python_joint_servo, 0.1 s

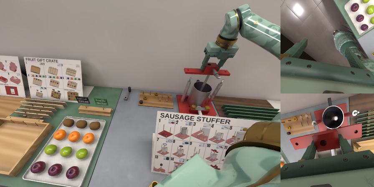R joints 133 91 -115 93 -136 121 -4, 375 -589 329, 10 -8 -99, -58 -81 1, 60. L joints 137 96 -112 124 152 -140 84, 301 442 343, 1 0 -100, 0 -100 0, 110. Torso joints 403. Base. Camera 117 -42 625, 63 -36 -69, -49 -87 0
right.servo_j([2.319, 1.581, -2.010, 1.620, -2.378, 2.117, -0.078])
right.gripper.move(0.060)
left.servo_j([2.391, 1.672, -1.958, 2.160, 2.653, -2.435, 1.463])
left.gripper.move(0.110)
torso.move(0.403)
base.move(0.000, 0.000, 0.000)

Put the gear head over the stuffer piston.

right.servo_j([2.310, 1.595, -1.972, 1.505, -2.420, 2.134, -0.221])
right.gripper.move(0.050)
left.servo_j([2.391, 1.674, -1.959, 2.159, 2.651, -2.436, 1.460])
